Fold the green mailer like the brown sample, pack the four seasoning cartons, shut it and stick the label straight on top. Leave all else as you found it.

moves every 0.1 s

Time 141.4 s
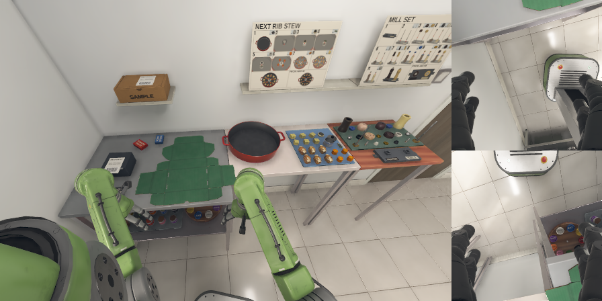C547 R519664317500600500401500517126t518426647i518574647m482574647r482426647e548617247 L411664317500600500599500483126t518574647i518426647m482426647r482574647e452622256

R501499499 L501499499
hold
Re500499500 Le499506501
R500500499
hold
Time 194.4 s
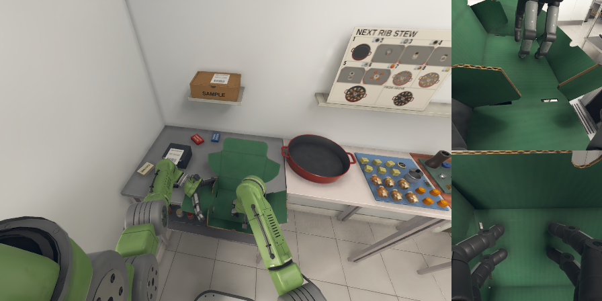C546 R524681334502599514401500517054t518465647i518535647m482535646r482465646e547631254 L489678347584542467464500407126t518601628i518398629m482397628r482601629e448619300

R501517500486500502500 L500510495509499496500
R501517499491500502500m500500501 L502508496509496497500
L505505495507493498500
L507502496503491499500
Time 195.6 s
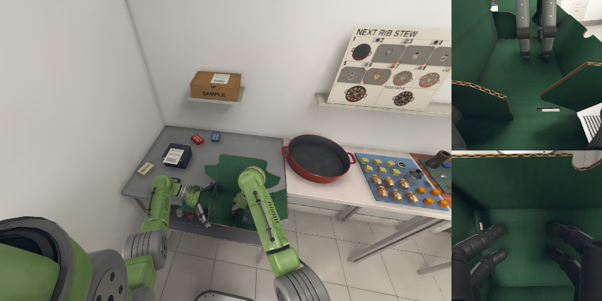C546 R524681334500600503401500517054t518465647i518535647m482535646r482465646e546628260 L493681344591540487482510402126t518601627i518398628m482398629r482600630e450627283

L501498504498500498500m500513508r500487508
L500497504498500497500m500512508r500488508
L500496504497500497500m500510506r500491506
Ri500509501 L500496504497500497500m500511508r500488508
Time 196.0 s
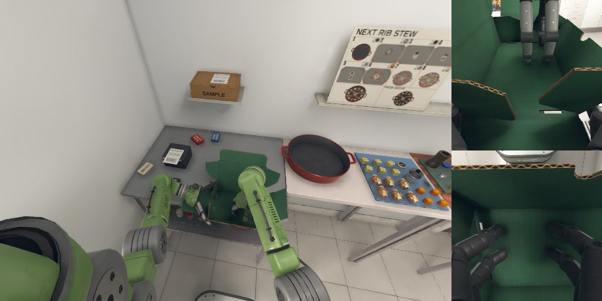C546 R524681334500600502401499517054t518465647i518535647m482535647r482465646e546628260 L493680345593535485482507402126t519601627i518398629m482412638r482586639e449627286

L500497505497500497500m500501500r500487507
L500497505496500496500r500487506
Rt500501500m500502501 L500497505496500496500t500494504i500510507m500515506r500488504
Rr500503502 L500496505497500496500t500486509i500522514m500530511r500473507
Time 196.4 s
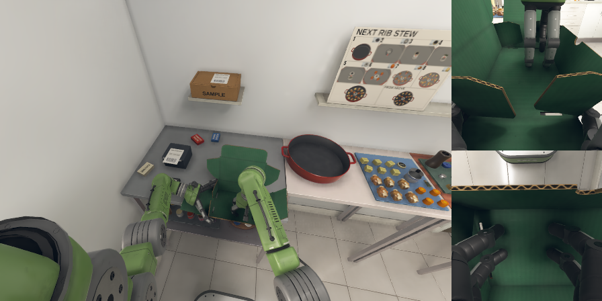C546 R524681335500600502401500517055t518465647i518535646m482535647r482465647e546628261 L493679346594529483482502402126t519600628i518399629m482415639r482578644e448625290

Ri500509502 L500496505498500497500t500480512i500532518m500542512r500460508
L500497503498500499500t500484509i500529514m500540510
L501498502498500500500t500489505i500522509m500538508
Ri500507502 Lt500494502i500519507m500537508
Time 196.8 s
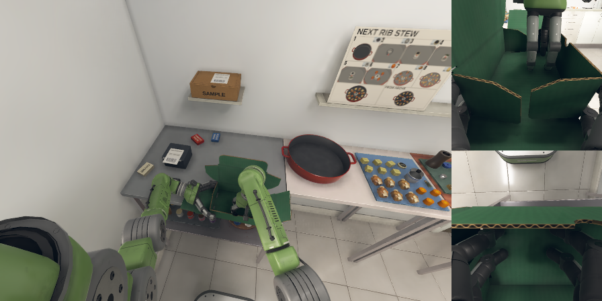C546 R524681334500600502401500517055t519465647i518536646m482534647r482466647e546627260 L493678347595525483482501402126t519580640i518420642m482423643r482575645e447625291

L501498500r500463507
Rr500501501
hold
Ri500506502m500503500
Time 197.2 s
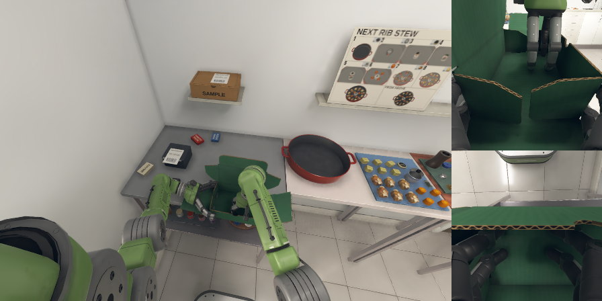C546 R524681334500600502401499517055t519465647i518536646m482534647r482466647e546627260 L493678347595525483483501402126t519578640i518421643m482423643r482576645e447625292

R501513496
R500508497
R501497500499501500500
R503482504500502500500i500506502r500500501
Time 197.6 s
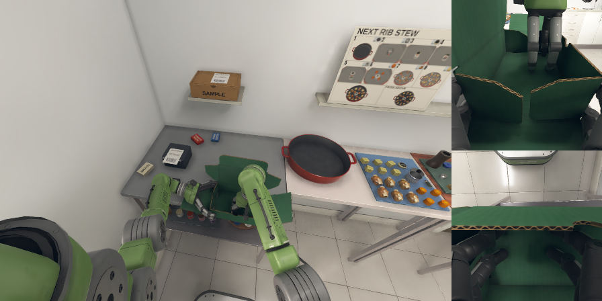C547 R523680334500600500401500517055t518466647i518537647m482536647r482466647e545627260 L493677346595525484483502402126t519578640i518422643m482424644r482577644e447625291

R504466509502502500500i500505502m500499500 Li500514506
R504456513505501499500t500499500i500497499r500499499 Li500515506
R504454515507501498500i500494498m500498500
R504454517508500498500i500494498
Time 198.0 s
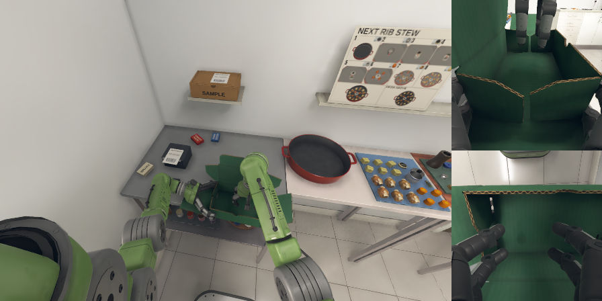C547 R525664339501600506402500519057t518465647i518538647m482536647r482466647e545621263 L493677346595525483482500402126t519577640i518423644m482425645r482577644e447624290

R503458520508500499500
R503463523507500499500
R504474523505500499500
R505485522503500499500
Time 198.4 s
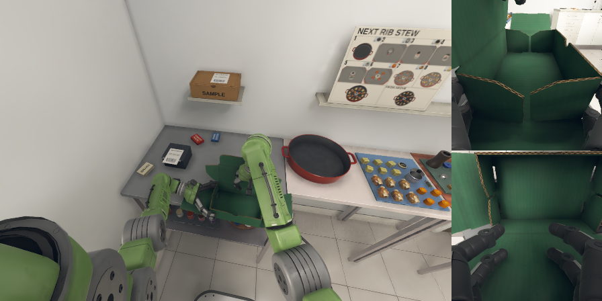C547 R526649349502599516402499519055t518465647i518536647m482535647r482465647e544615269 L493677346595525483482500402126t519577640i518423644m482426645r482577644e447624290

R504494518
R503497513
R506498502500500501500
R511498491499500502500r500499500
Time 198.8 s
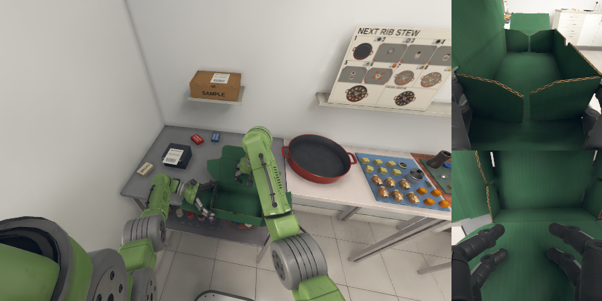C547 R527648354502599516402499519055t518465647i518536647m482535647r482466646e543613273 L493677346595525484483499401126t519577640i518423644m482425645r482577644e447624290

R518498477498500505500e512507486 Le500498503
R525499465496499508500
R530499458494499509500
R532498456493499509500
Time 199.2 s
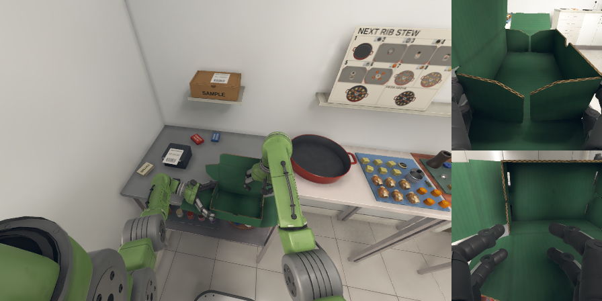C547 R536647342493599511402491519054t518465647i518536647m482535647r482465647e550615264 L493677346595525483482500402126t519577640i518423644m482426645r482577644e447624290

R534499460494499510500
R536501465495499511500
R542504473497499511500
R547506481499500510500
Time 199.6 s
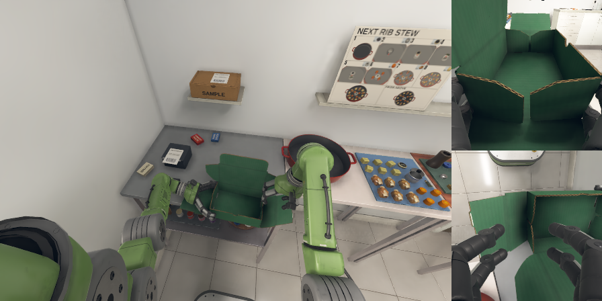C547 R550647329478597505404478518054t518465647i518536647m482535647r482465647e556613254 L493677346595525483482500402126t519577640i518423644m482426645r482577644e447624291

R550508486501500510500
R550509488502500511500 Lt500499501
R547515489502500512500 Li500514505
R541522490502500513500
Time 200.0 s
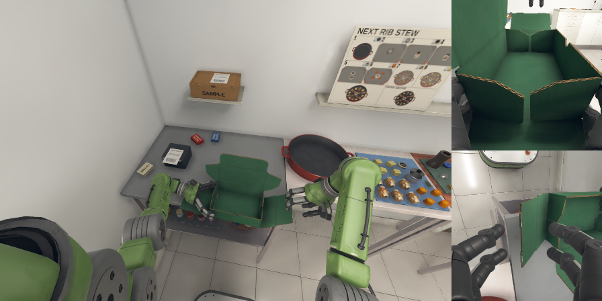C547 R570651324463592508409462518054t518465647i518536647m482535647r482465647e563613252 L493677346595525483482500402126t519577641i518423644m482426645r482578644e447624291

R532528492503500514500e517506504
R523532494503500514500e509502502 Lr500460508e501503499
R511532497503500513500
R499530499503501512500
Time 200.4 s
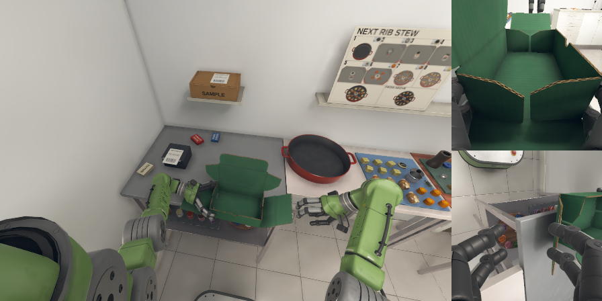C547 R579664322444582510419443516054t518465647i518536647m482535647r482465647e569615253 L492678346595525483482500402126t519577641i518424644m482426645r482578644e447625290

R490520501503501510500
R484507502502500507500
R479494503501500504500
R475486504500500503500
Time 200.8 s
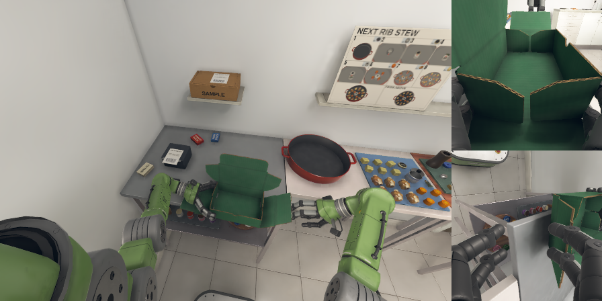C547 R573668324435575513426434514054t518465647i518535647m482535647r482465647e568618253 L492678346595525483482500402126t519577641i518424644m482426645r482578644e447625290

R473483504
R472484505501500502500
R471487505501500502500
R470490505501500502500 Lr500459508
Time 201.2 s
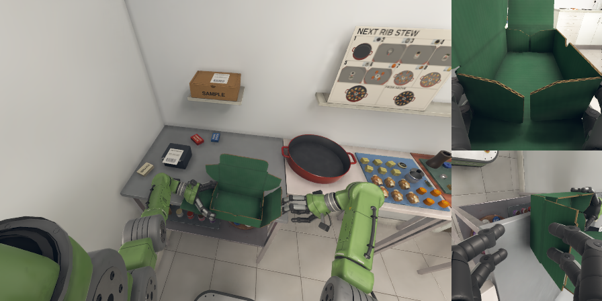C547 R562661326433573513428432514054t518465647i518535647m482535647r482465647e565617251 L493678346595525483482500402126t519577641i518424644m482426645r482578644e447625290

R469493505500500502500
R465498506 Li500515505m500534506r500461508
R462505506i500506501m500505501
R459512506498500497500i500509502m500509502
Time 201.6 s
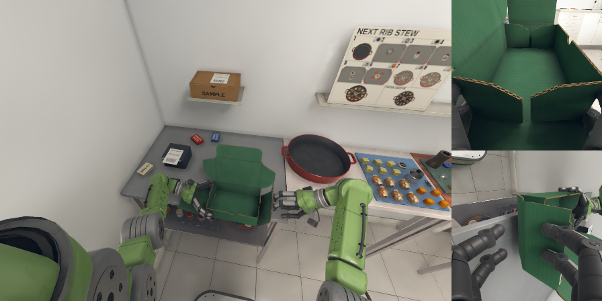C547 R551659328430570514431429514048t518465647i518529646m482529645r482465647e562617250 L491678346595525483482500402126t519578641i518424644m482426645r482578643e446625291

R466513505498500493500m500510502 Li500512505
R476511504499500492500m500507501
R483511502498500490500i500503500
R491511501497500486500i500503500
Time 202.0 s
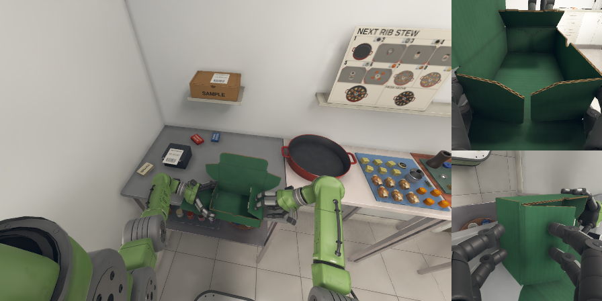C547 R540664330438578512424437515054t518465647i518535647m482538647r482465647e558620248 L492678346595526482482500402126t519578641i518423644m482426645r482578643e447625290

R496510500497500483500m500499500
R499510499497500482500m500497499
R500508499497500485500m500496499
R501506499498501489500i500499500
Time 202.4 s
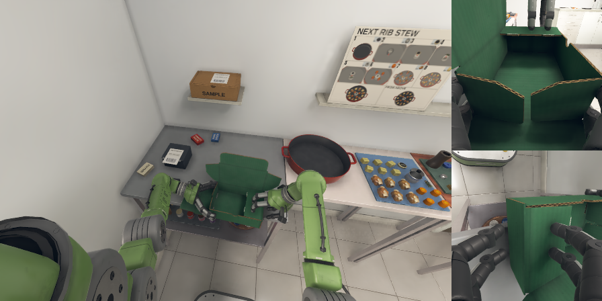C547 R539668330458590508411457517057t518465647i518538647m482537647r482465647e556619249 L493678346595526483482501402126t519578641i518423644m482426645r482578643e447625290

R501504499499501494500m500497500 Li500512504
Ri500498500
R501502499500500499500i500497501m500496500 Li500511504
Lr500460508
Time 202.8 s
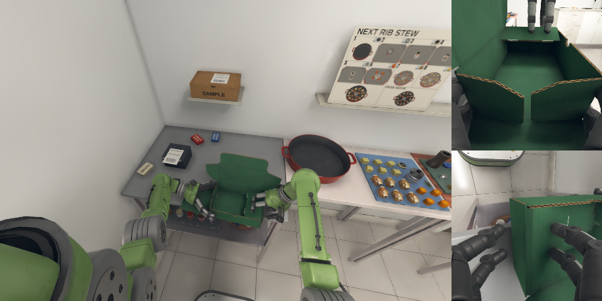C547 R539669331462592508409462518057t518465647i518538647m482537647r482465647e555620249 L493678346595526483482501402126t519578641i518424644m482426645r482578643e447625290

R501501499i500496501m500496500
Ri500496500
Rt500501500i500498500r500501500 Li500510504
R500503498500501498500t500505500i500500499m500499500r500505500
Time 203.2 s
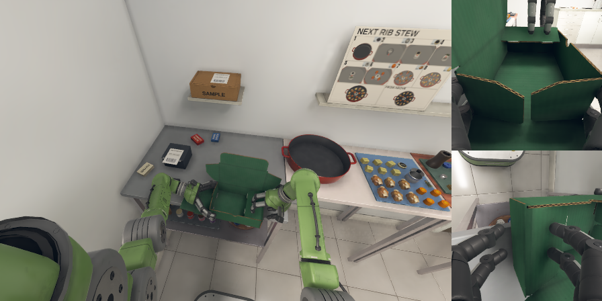C547 R539669331463592508409462518055t518465647i518536647m482535647r482465647e555619249 L493678346595526483482501402126t519578641i518424644m482426645r482578643e447625290

R499505497501501495500m500500499
R496509496502502490500t500505500r500505500
R494514494503503486500t500505500r500505500 Lt500497501
R495517495503503485500t500505500m500501501r500505500 Li500510504
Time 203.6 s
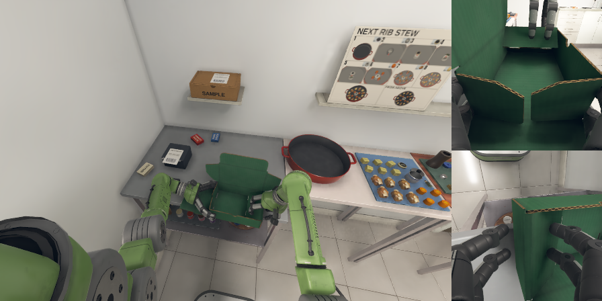C547 R538672330474596511406472519049t518471647i518536646m482535646r482470647e554621246 L492678346595526483482501402126t519578641i518423644m482426645r482578643e447625290

R498519497503502486500t500505500i500501501m500501501r500505500 Lr500459508
R501517499501501489500t500505500r500505500 Lm500534506
R502513500500501493500t500505500r500505500
R501507500499501497500t500505500r500505500 Li500510504
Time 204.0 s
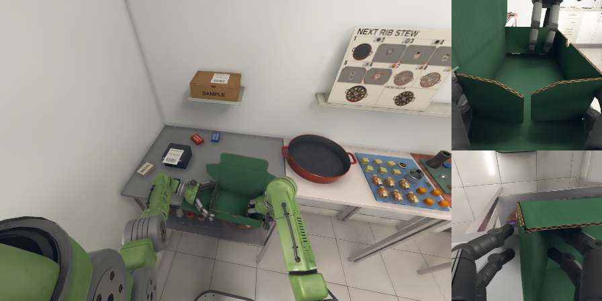C547 R538678330489598514403487521043t518477647i518537646m482536647r482476647e552624245 L493678346595526483482501402126t519578641i518423644m482426645r482578643e447625290

R501504499t500505500r500505500
R501502499499500499500t500505500r500505500 Li500509504
R501502498500500498500t500505500r500505500
R501501498500500498500t500505500r500505500
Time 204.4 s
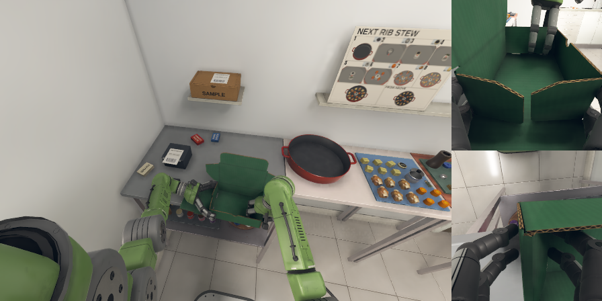C547 R538679330491599513403489522038t518483647i518537646m482536647r482482647e552624245 L493678346595526483482501402126t519578641i518422644m482426645r482578643e447625290

R501501498499500498500t500501500r500505500
R501502499499500498500r500505500
R501502499499500498500r500505500
Rt500508497i500490499m500490498r500510496
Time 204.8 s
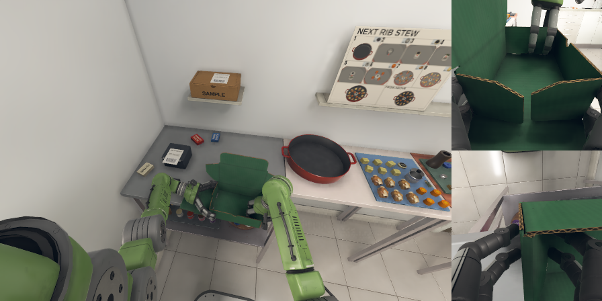C547 R538679330494599512403492522037t518484647i518537646m482536647r482486647e552623246 L493678346595526483482501402126t519578641i518422644m482426645r482578643e447625290

Rt500517493i500476495m500476494r500521489
R500501499500500499500t500524488i500465489m500465488r500531481
Ri500471490m500471490r500529482
Rt500519491i500482493m500480493r500527485
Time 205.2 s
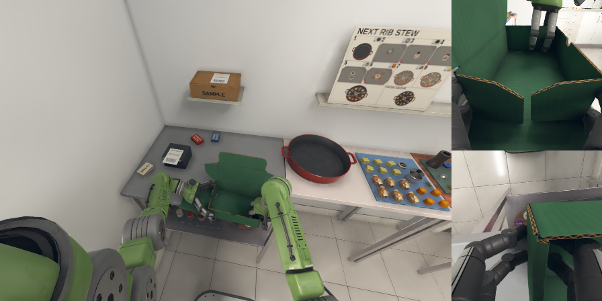C547 R539680329496599512403494522004t518496642i518516642m482516642r482496642e552624246 L492677346595526482481500402126t519578641i518422644m482426645r482578643e447624291

Rt500517492i500486495m500484494r500525487 Li500509504
Rt500515493i500487495m500485494r500522488
R497498500t500506497i500493498m500493498r500510495
Rt500499499i500499499m500499499r500499499
Rt500498499i500500499m500500499r500498499
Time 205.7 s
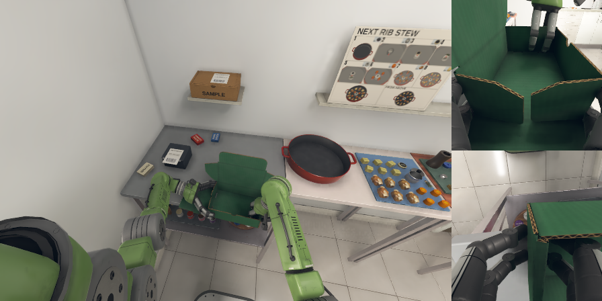C547 R539680329497599512403494522006t518495644i518517643m482517643r482495644e552624246 L492677346595526482481500402126t519578641i518422643m482426645r482578643e447624291

Rt500499498i500501499m500501499 Lr500458508
Rt500500499i500502500m500502500r500500499 Lm500535506
Rt500499499i500503500m500504500r500500499
Rt500485501i500513502m500514502r500485501 Li500509503
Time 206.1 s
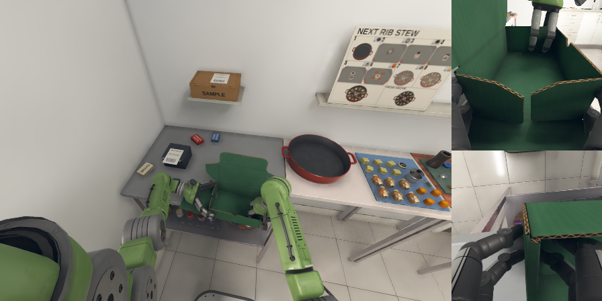C547 R539680330496599512403494522014t518490644i518520643m482519643r482490644e552624246 L492678346595526482482500402126t519578641i518422643m482426645r482578643e447625291

Rt500477502i500521503m500520503r500477502
Rt500477502i500523503m500515503r500475501
Rt500490501i500519501m500507501r500488501 Li500508503
Rt500499501i500504501m500500501r500498501 Li500507503
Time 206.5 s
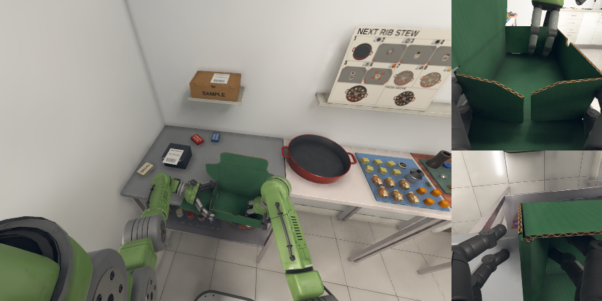C547 R538679330496599512403493522060t518466646i518543646m482537646r482467646e552624246 L493678346595526482482500402126t519578641i518423643m482426645r482578643e447625290

Ri500495501
Ri500491501
Ri500492500m500499500
Ri500493500
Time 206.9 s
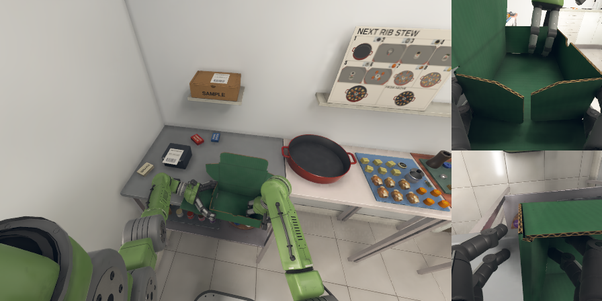C547 R538679330495599512403493522053t518469647i518538647m482536647r482469647e552624246 L493678346595526482482500402126t519578641i518423643m482426645r482578643e447625290

hold
R500499499i500495500
R499499499i500495499m500498500
R497499499m500497500 Li500507503
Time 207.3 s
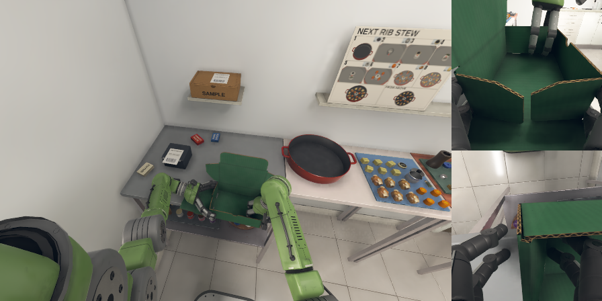C547 R538679330495599512403493522049t518469647i518534647m482535647r482469647e552623246 L493678346595526483482500402126t519578641i518423643m482426645r482578643e447625290

R497499500i500496499m500496500
R497499500
R497499500i500497500
R496498500
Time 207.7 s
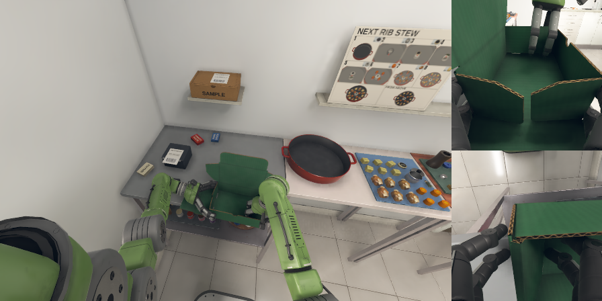C547 R537679330496599512403493522047t518469647i518532646m482532647r482469647e551623246 L493678346595526482482500402126t519578641i518422643m482426645r482578643e447625290

R497496500m500499500 Li500506503
R498492499i500500499 Lr500457508
R499488499i500501500
R501484499i500502500
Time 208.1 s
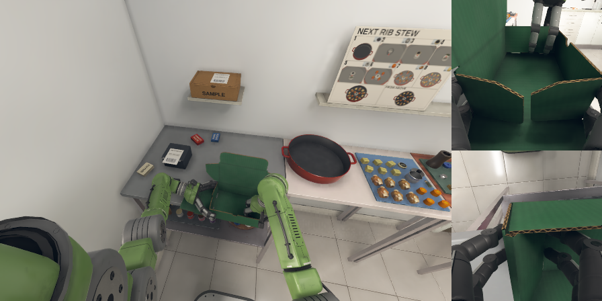C547 R536676330496599512403493522046t518469647i518531646m482531647r482469647e551622247 L493678346595526482482500402126t519578641i518422643m482426645r482578643e447625290

R503481499
R504483498
R503487498i500499500
R502492499
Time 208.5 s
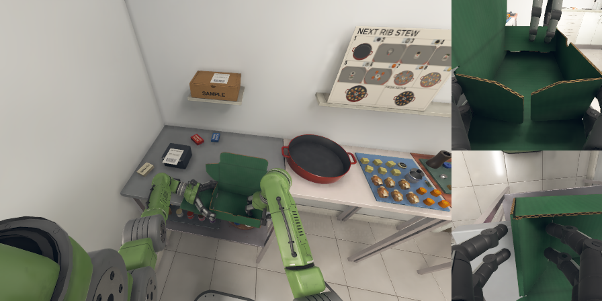C547 R537670330495599512403493522047t518469647i518532646m482531647r482469647e551620247 L493678346595526482482500402126t519578641i518422643m482426645r482578643e447625290

hold
hold
Lm500536507
hold
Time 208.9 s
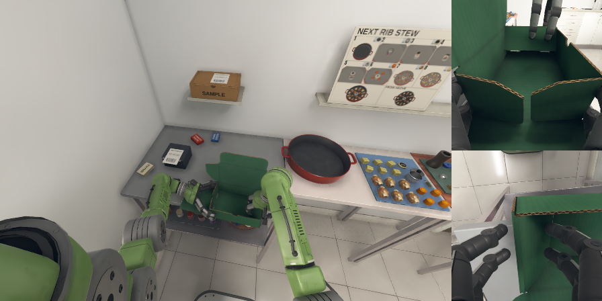C547 R537669330495599512403493522046t518469647i518531646m482531647r482469647e551620247 L493678346595526482482500402126t519578641i518422643m482426645r482578643e447625290

hold
R500499498
R501498497
hold
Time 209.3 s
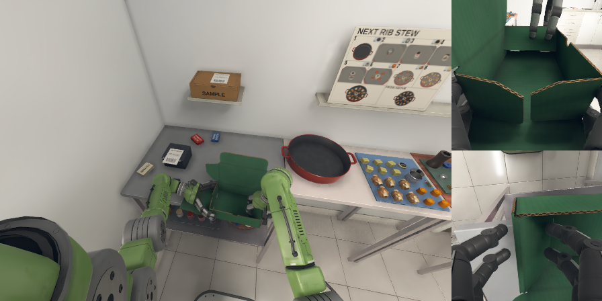C547 R537669330496599512403493522046t518469647i518531646m482531647r482469647e551620247 L493678346595526482482500402126t519577641i518421643m482426645r482578643e447625290

hold
R501499498 Li500506503
hold
Li500506502m500531506r500464508
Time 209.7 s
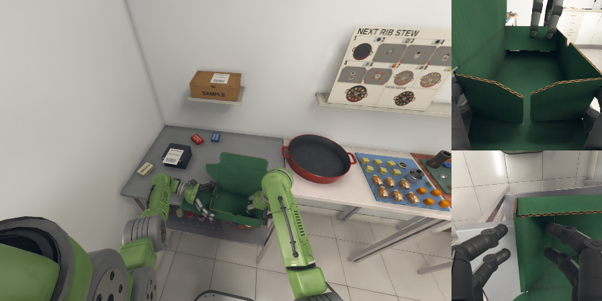C547 R537669330495599512403493522046t518469647i518531646m482531647r482469647e551619247 L493678346595526482482500402126t519577641i518421643m482426645r482578643e447625290

Lt500499500i500503501m500513504r500485505
Lt500501500i500501500m500500501r500501500
Lt500502499i500499499m500499500r500501499
Li500499500r500501500
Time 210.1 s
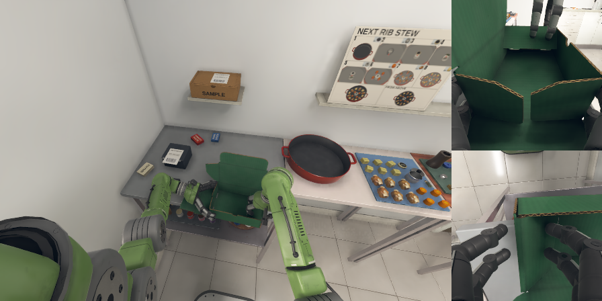C547 R537669329496599512403493522046t518469647i518531646m482531647r482469647e551619247 L493678346595526483482500402126t519579640i518420642m482423644r482580642e447625290

Lt500503499i500496499m500496499r500503499
Lt500503501i500503502m500503502r500497502
Lt500498503i500512505m500511504r500488505
Lt500493504i500517506m500517505r500483506
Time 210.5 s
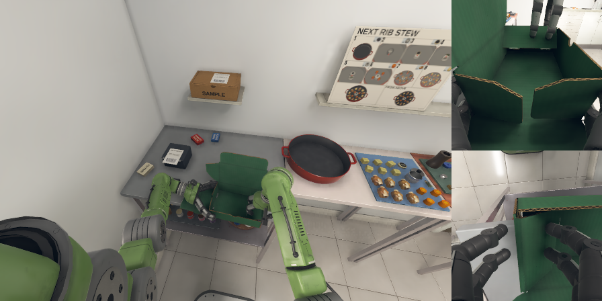C547 R537669330496599512403493522046t518469647i518531646m482531647r482469647e551619247 L493678346595526483482500402126t519583640i518420643m482422644r482581642e447625290

Lt500496502i500508503m500509503r500491504
Lt500501499i500501500m500503501r500494502
Lt500503499i500497499m500500501r500497502
L501498497t500503499i500496499m500499500r500498501
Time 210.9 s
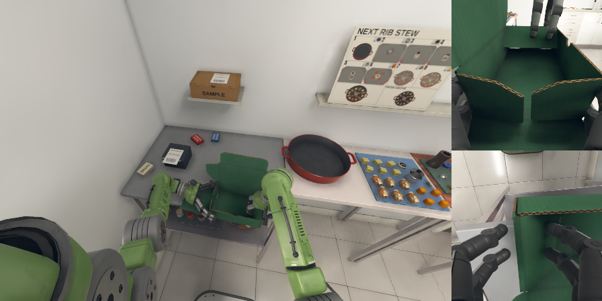C547 R537669329495599512403493522046t518469647i518531646m482531647r482469647e551619247 L493678346595526483482500402126t519582641i518421643m482423644r482581642e447625290

L501497496t500503499i500498500m500499500r500499501
Lt500503499i500499500r500501500
L500499498m500499500r500502499
Lt500501499i500500499m500499499
